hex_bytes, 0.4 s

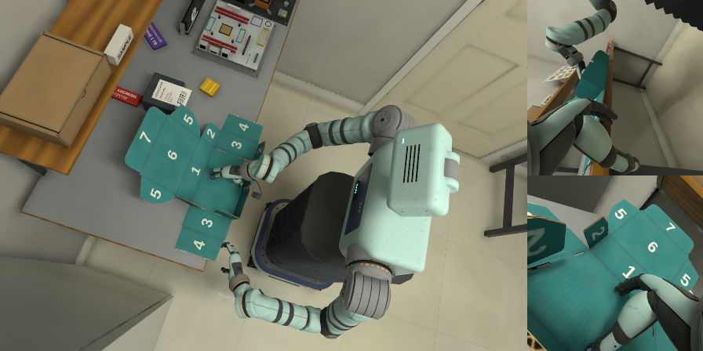R 82 1128 324, -6 100 -6, -96 -4 26, 81, tips 13 -11 102, 18 89 104, 3 90 105. L 86 1169 68, -45 86 24, 0 27 -96, 65, tips 12 -1 105, 18 -78 105, 3 -78 105. Base. Camera 1961, 18 94 29, 98 -19 0

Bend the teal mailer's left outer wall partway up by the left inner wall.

8008008008008008001928008008008008008008008008007337916CC89283B7B3321800800800800800800800800800800800800
